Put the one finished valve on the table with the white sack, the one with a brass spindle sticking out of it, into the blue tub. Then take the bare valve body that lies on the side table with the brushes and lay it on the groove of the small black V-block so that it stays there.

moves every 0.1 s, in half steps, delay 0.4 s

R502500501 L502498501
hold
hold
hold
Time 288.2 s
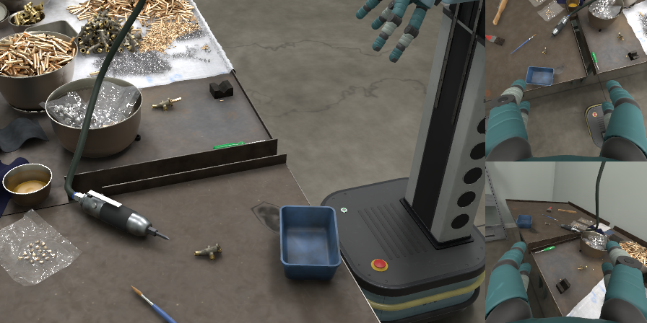C538 R503665630465527410407479530112t519434631i519566631m481566631r481434631e570667736 L558643522444582491493506600112t519566631i519434631m481434631r481566631e649641510

hold
hold
hold
hold
hold
hold
hold
hold
R502498501
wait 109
R502504501 L502504501
R502516501e500516500 L502516501e500518500
R502532501e500534500 L503532502e500534500
R503550502e502550501 L503548502e502550501
R502562501e503556499 L502562501e503560502
R502564501e504556501 L502564501e503560502
R502558501e503554499 L502558501e502558501
R502550501e500552500 L503552502e500552500
R503548502e500552500 L503548502e500550500
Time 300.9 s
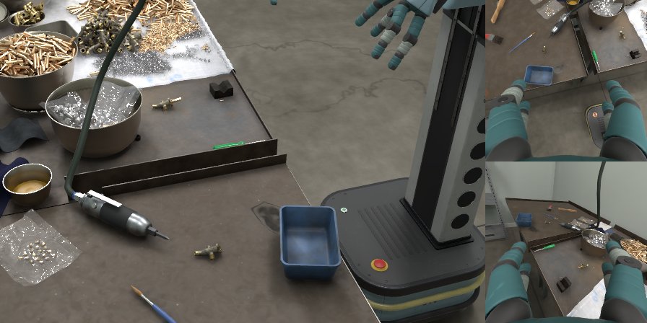C538 R503670630465527410407479530112t519434631i519566631m481566631r481434631e570671736 L558647522444582491493506600112t519566631i519434631m481434631r481566631e649645511

R502550501e500552500 L502550501e500552500
R502550501e500550500 L501550503e500550500
R502548501e500550500 L501548503e498550499
R502548501e500550500 L502548501e500550500
R502542501e497548501 L502542501e497546498
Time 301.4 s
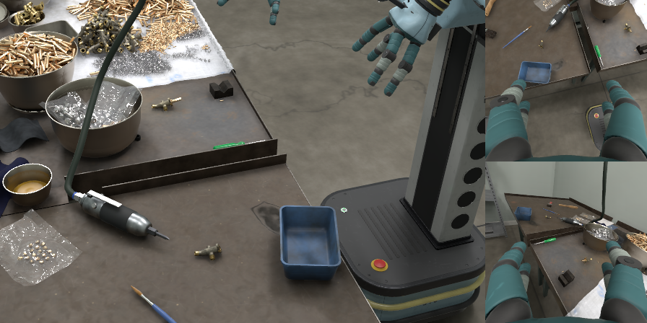C538 R503683630465527410407479530112t519434631i519566631m481566631r481434631e571683736 L558660522444582491493506600112t519566631i519434631m481434631r481566631e650658511

R502530501e494542501 L502530501e496536495
hold
hold
hold
hold
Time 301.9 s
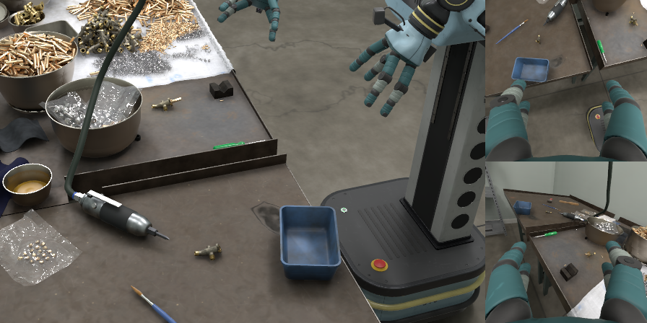C538 R503693630465527410407479530112t519434631i519566631m481566631r481434631e571693736 L558671522444582491493506600112t519566631i519434631m481434631r481566631e650668511

hold
hold
hold
hold
hold
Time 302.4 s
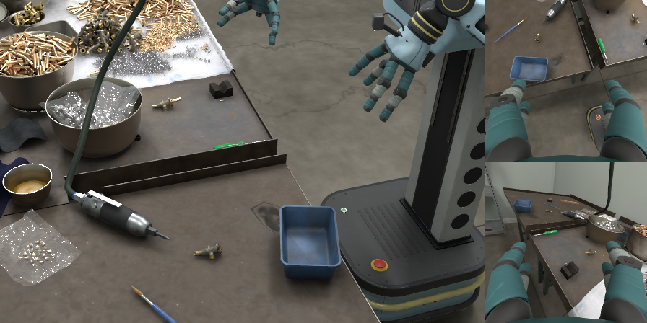C538 R503695630465527410407479530112t519434631i519566631m481566631r481434631e570697736 L558673522444582491493507600112t519566631i519434631m481434631r481566631e649671510

hold
hold
L503502499t500499500i500501500m500501500r500499500
L512512489t500488500i500512500m500512500r500488500
L522526474
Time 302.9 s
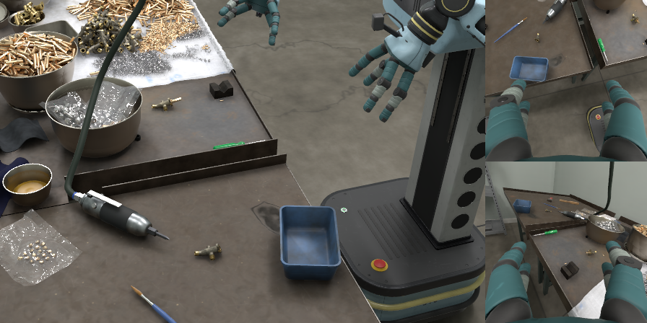C538 R503695630465527410407479530112t519434631i519566631m481566631r481434631e570697736 L558673522444582491493506600112t519566631i519434631m481434631r481566631e649671510

L531544456499500502500t500489500i500511500m500511500r500489500
R502500501 L531560449499502504500t500489500i500511500m500511500r500489500
L512580455501504510500t500489500i500511500m500511500r500489500
L485592476502506518500t500490500i500511500m500511500r500489500
L449586509504506524500t500498500i500504500m500504500r500496500
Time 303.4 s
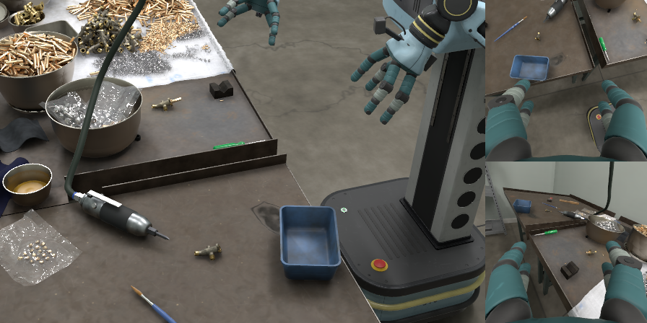C538 R503695630465527410407479530112t519434631i519566631m481566631r481434631e570697736 L559674521444582491493506600098t519557631i519442632m481442632r481558632e651673512

L421568541503506528500t500489499i500517499m500517499r500483499
L403548565505506529500t500498500i500503500m500503500r500497500
L397534578505504529500t500488499i500517498m500517498r500483498
L395526584506502528500t500503500i500496500m500496500r500504500e455474456
L398520587506498523500i500495500m500495500r500505500e436458441
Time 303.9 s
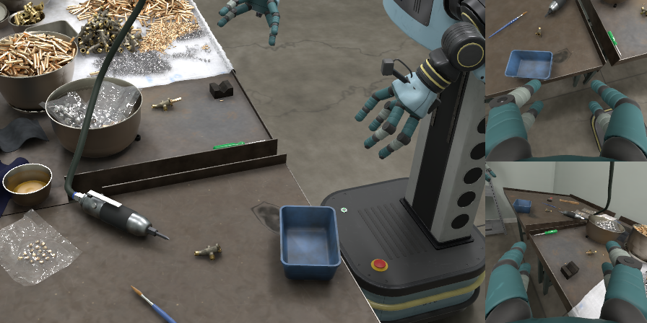C538 R503695630465527410407479530112t519434631i519566631m481566631r481434631e570697736 L560689513438578494496505600072t519543631i519455631m481455631r481544631e659687523

L407516580505496518500e419436433
L421512570502492511500e411438439
L431510558502490508500e404494471
L425512561501484506500e384576510
L410512575501482503500e352624547
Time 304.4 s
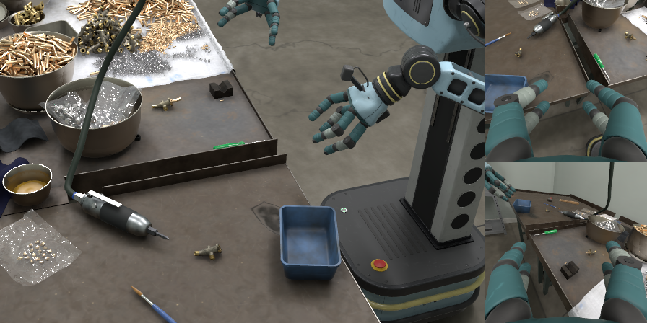C538 R503695630465527410407479530112t519434631i519566631m481566631r481434631e570697736 L537699528423564498497500600059t519538631i519463631m481463631r481537631e651684517

L398510591500480500500e329622572
L393508598498480499500e326588585
L392506599499480497500e330520559
L396506597497484498500e338464536
L398506591498488499500e354436527
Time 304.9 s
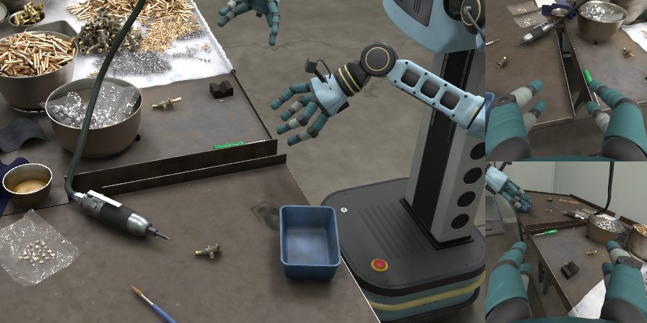C538 R503695630465527410407479530112t519434631i519566631m481566631r481434631e570697736 L519702541421560491487498599065t519541631i519459631m481459631r481541631e628689513

L401508586e372440539
L399508585e387452556
L400510588e398460569
L400512588e405460579
L402514589e412452584
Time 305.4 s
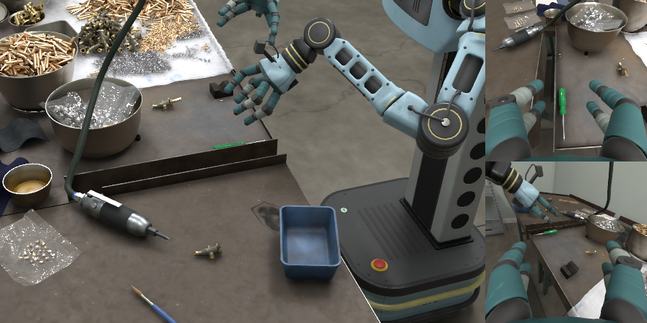C538 R503695630465527410407479530112t519434631i519566631m481566631r481434631e570697737 L496705562424562480474500597065t519541631i519459631m481459631r481541631e593694525

L406514586e418436585
L412516584e427432591
L424516572e439434589
L437520559e455444583
L458520542e469458566
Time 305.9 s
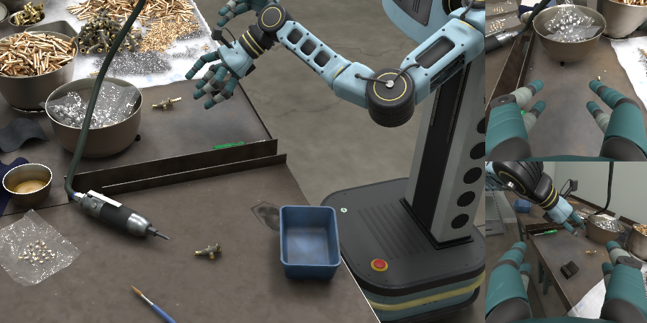C538 R503695630465527410407479530112t519434631i519566631m481566631r481434631e570697737 L475708581425562479473500596065t519541631i519459631m481459631r481541631e571685540

L475522527e481472547
L490516512
L496508502500500500500
hold
hold
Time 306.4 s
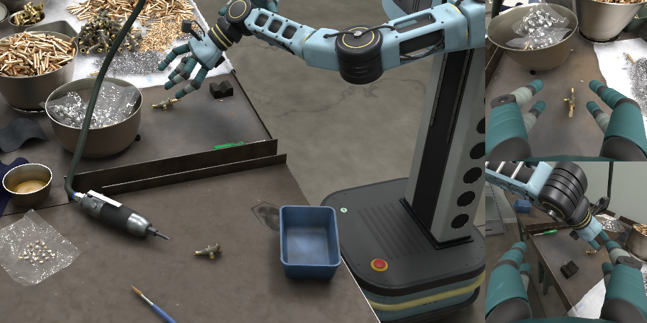C538 R503695630465527410407479530112t519434631i519566631m481566631r481434631e570697737 L459713597425562479473500596065t519541631i519459631m481459631r481541631e558672559

hold
hold
hold
L504498498
L505496496
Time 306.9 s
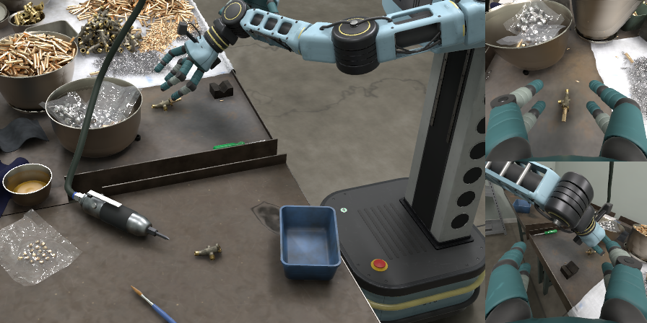C538 R503695630465527410407479530112t519434631i519566631m481566631r481434631e570697737 L457715598424562479474500596065t519541631i519459631m481459631r481541631e557670562

hold
hold
L503498499
hold
hold
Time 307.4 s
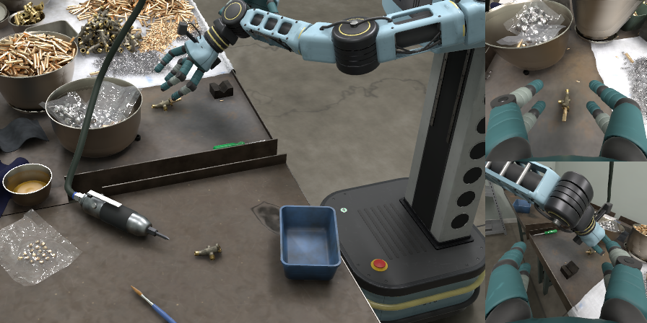C538 R503695630465527410407479530112t519434631i519566631m481566631r481434631e570697737 L457715598425562479473500596065t519541631i519459631m481459631r481541631e557670561

hold
hold
hold
hold
hold
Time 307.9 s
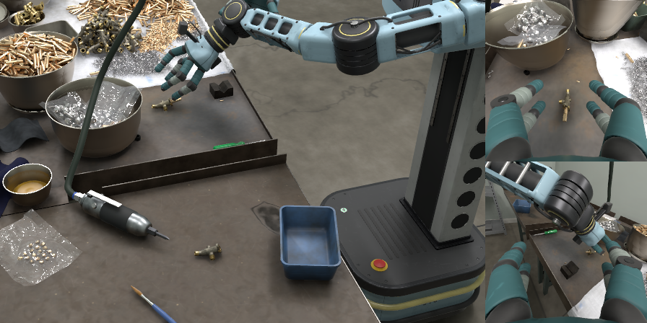C538 R503695630465527410407479530112t519434631i519566631m481566631r481434631e570697737 L457715598425562479473500596065t519541631i519459631m481459631r481541631e557670561

hold
hold
hold
hold
hold
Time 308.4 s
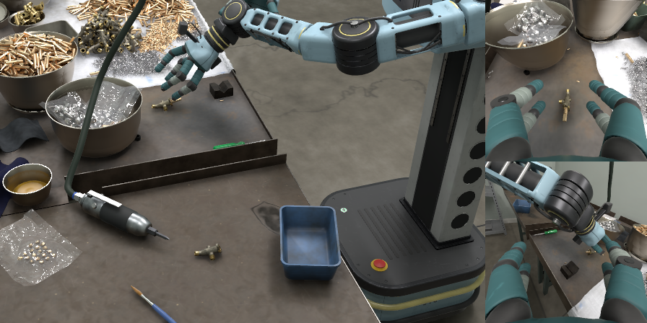C538 R503695630465527410407479530112t519434631i519566631m481566631r481434631e570697737 L457715598425562479473500596065t519541631i519459631m481459631r481541631e557670561

hold
hold
hold
hold
hold
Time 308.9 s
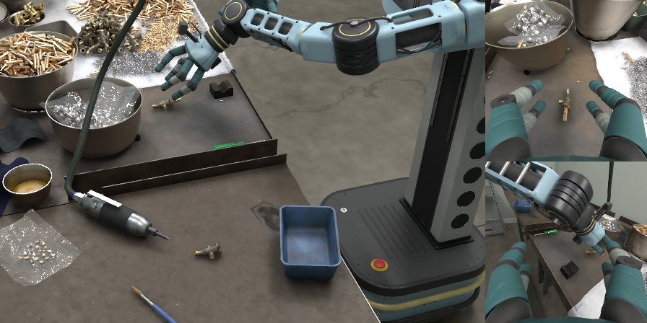C538 R503695630465527410407479530112t519434631i519566631m481566631r481434631e570697737 L457715598425562479473500596065t519541631i519459631m481459631r481541631e557670561

hold
hold
hold
hold
hold
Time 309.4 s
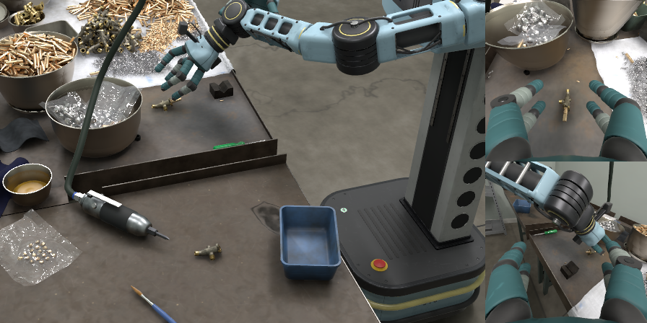C538 R503695630465527410407479530112t519434631i519566631m481566631r481434631e570697737 L457715598425562479473500596065t519541631i519459631m481459631r481541631e557670561

hold
hold
hold
hold
hold
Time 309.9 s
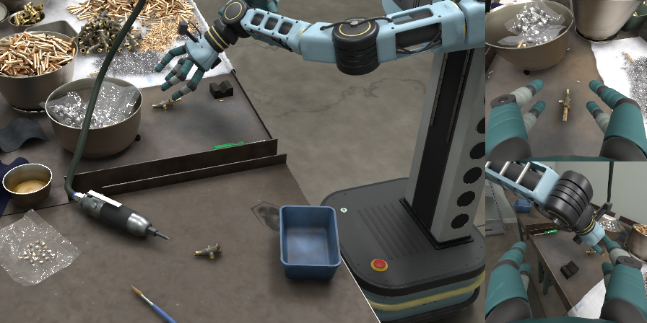C538 R503695630465527410407479530112t519434631i519566631m481566631r481434631e570697737 L457715598425562479473500596065t519541631i519459631m481459631r481541631e557670561

hold
hold
hold
hold
hold
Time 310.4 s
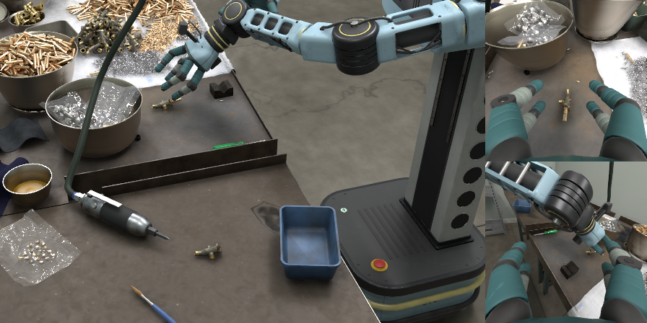C538 R503695630465527410407479530112t519434631i519566631m481566631r481434631e570697737 L457715598425562479473500596065t519541631i519459631m481459631r481541631e557670561

hold
hold
hold
hold
hold
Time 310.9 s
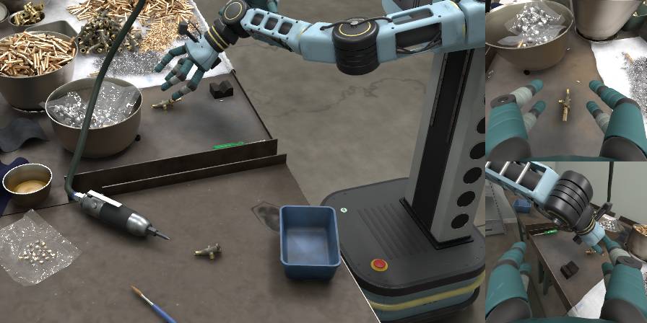C538 R503695630465527410407479530112t519434631i519566631m481566631r481434631e570697737 L457715598425562479473500596065t519541631i519459631m481459631r481541631e557670561

hold
hold
hold
hold
hold
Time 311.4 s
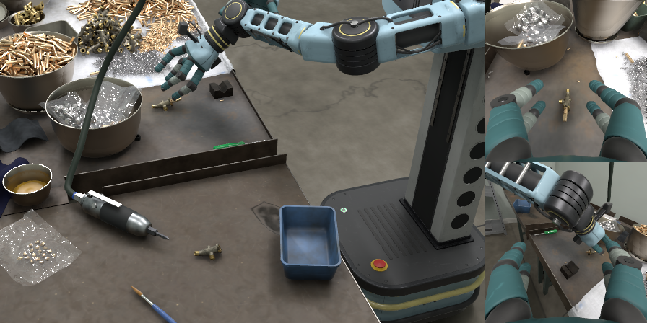C538 R503695630465527410407479530112t519434631i519566631m481566631r481434631e570697737 L457715598425562479473500596065t519541631i519459631m481459631r481541631e557670561

hold
hold
hold
hold
hold
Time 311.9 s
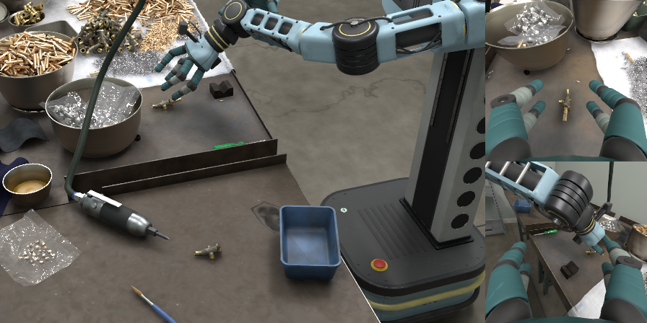C538 R503695630465527410407479530112t519434631i519566631m481566631r481434631e570697737 L457715598425562479473500596065t519541631i519459631m481459631r481541631e557670561

hold
hold
hold
hold
hold
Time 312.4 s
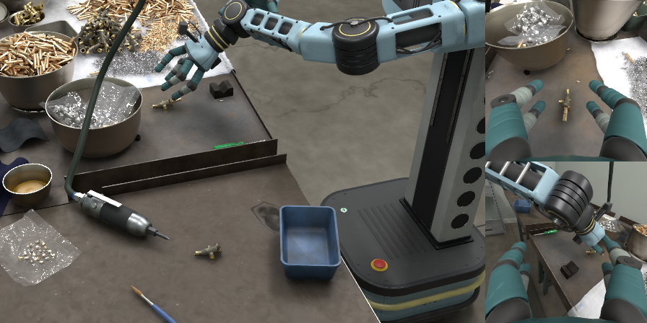C538 R503695630465527410407479530112t519434631i519566631m481566631r481434631e570697737 L457715598425562479473500596065t519541631i519459631m481459631r481541631e557670561

hold
hold
hold
hold
hold
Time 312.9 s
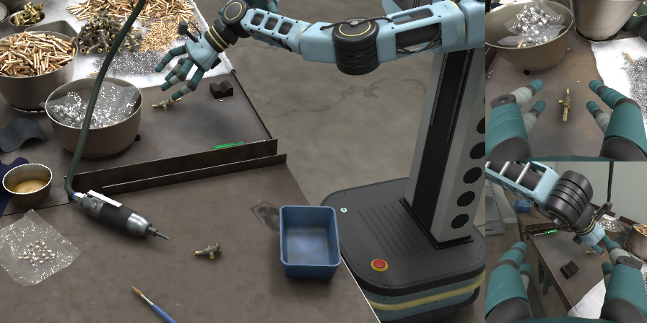C538 R503695630465527410407479530112t519434631i519566631m481566631r481434631e570697737 L457715598425562479473500596065t519541631i519459631m481459631r481541631e557670561

hold
hold
hold
hold
hold
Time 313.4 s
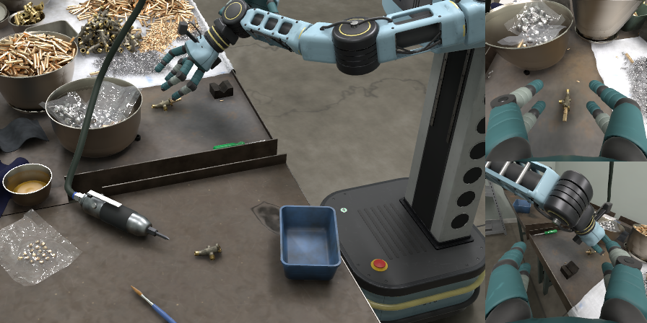C538 R503695630465527410407479530112t519434631i519566631m481566631r481434631e570697737 L457715598425562479473500596065t519541631i519459631m481459631r481541631e557670561

hold
hold
hold
hold
hold
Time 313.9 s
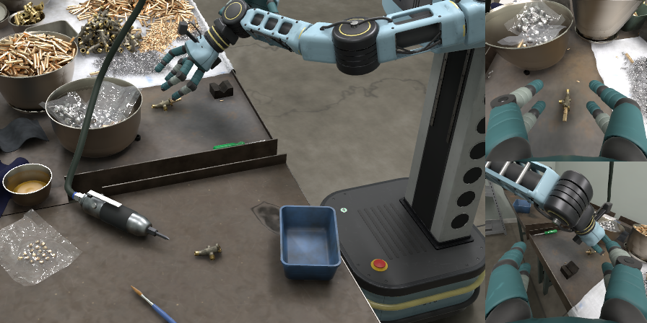C538 R503695630465527410407479530112t519434631i519566631m481566631r481434631e570697737 L457715598425562479473500596065t519541631i519459631m481459631r481541631e557670561

L494516498501500503500t500494500i500506500m500506500r500494500
L486534496t500498500i500503500m500503500r500497500e496502524
L484548495499500504500t500490499i500516498m500516498r500484498e495502530
L489548495t500495500i500505500m500505500r500495500e496498528
L495540497t500495500i500505500m500505500r500495500
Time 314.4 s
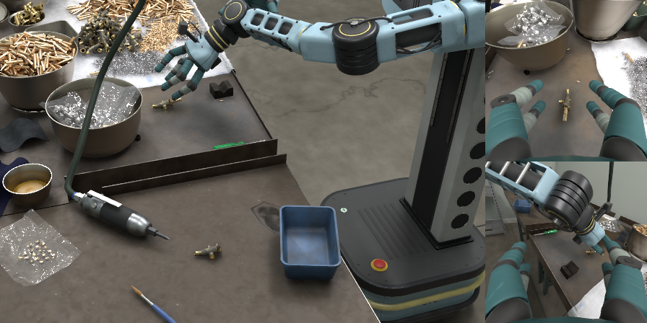C538 R503695630465527410407479530112t519434631i519566631m481566631r481434631e570697737 L457715598425562479473500596065t519541631i519459631m481459631r481541631e557670561

L499530497t500495499i500507499m500507499r500493499
Lt500487497i500520495m500520495r500480495
Lt500496500i500506499m500506499r500494499
L503500499t500503501i500494501m500494501r500506501
hold
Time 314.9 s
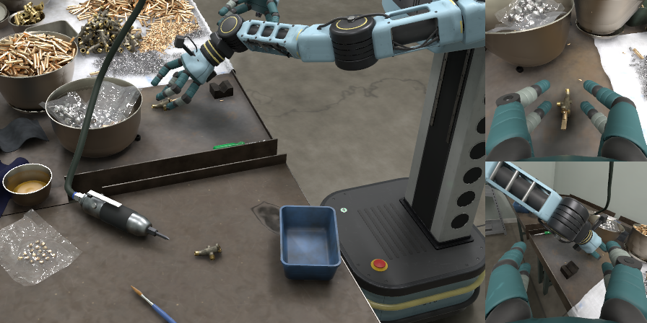C538 R503695630465527410407479530112t519434631i519566631m481566631r481434631e570697737 L454723598423560479473500596047t519532631i519469631m481469631r481531631e557671566

Lt500504501
hold
hold
hold
hold
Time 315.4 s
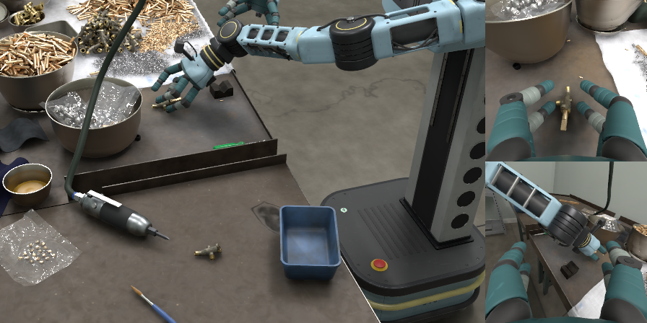C538 R503695630465527410407479530112t519434631i519566631m481566631r481434631e570697737 L454726598423560479473500596039t519529631i519473630m481473630r481527630e557672567

hold
hold
hold
hold
hold
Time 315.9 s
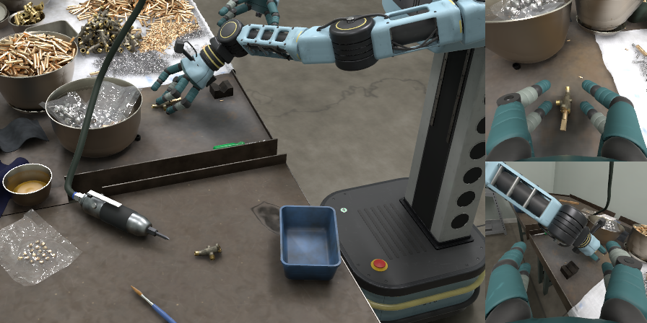C538 R503695630465527410407479530112t519434631i519566631m481566631r481434631e570697737 L454726598423561479473500596044t519530631i519470631m481470631r481530631e557672567

hold
hold
Lm500503500r500497500
Lm500505502r500495502
Lm500513497r500487497
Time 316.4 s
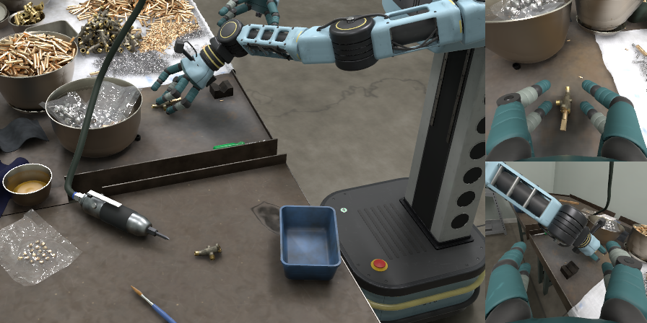C538 R503695630465527410407479530112t519434631i519566631m481566631r481434631e570697737 L454726598423561479473500596044t519530631i519470631m481470631r481530631e557672567

Lm500513497r500487497
Lm500513496r500487496
Lm500513496r500487496
Lm500512495r500488495
Lm500512495r500488495
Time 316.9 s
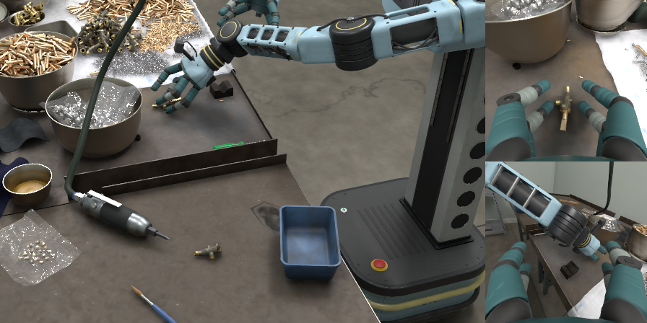C538 R503695630465527410407479530112t519434631i519566631m481566631r481434631e570697737 L454726598423561479473500596044t519530631i519470631m481475631r481525631e557672567

Lm500512495r500488495
hold
hold
hold
hold
